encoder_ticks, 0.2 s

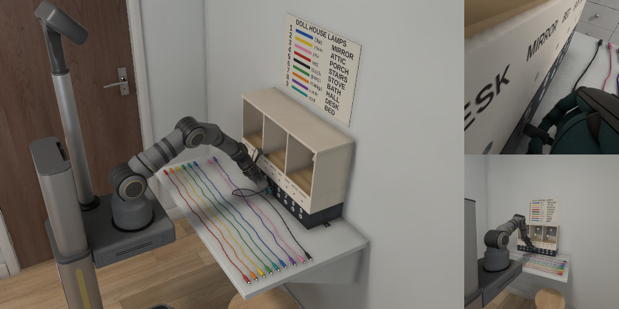R joints -3 58 14 79 -68 47 161, 627 23 23, 48 15 -87, -2 -98 -18, 2, tips 16 28 90, 15 49 92, 5 38 52. Torso joints 558. Base. Camera -234 -1272 1189, 40 74 -54, 88 -47 0
2017,2702,2202,2941,1279,2585,3883,2,16,28,90,15,49,92,5,38,52,558,0,0,2048

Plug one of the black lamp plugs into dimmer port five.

2016,2703,2202,2941,1279,2586,3884,5,15,26,89,15,50,91,5,38,52,558,0,0,2048
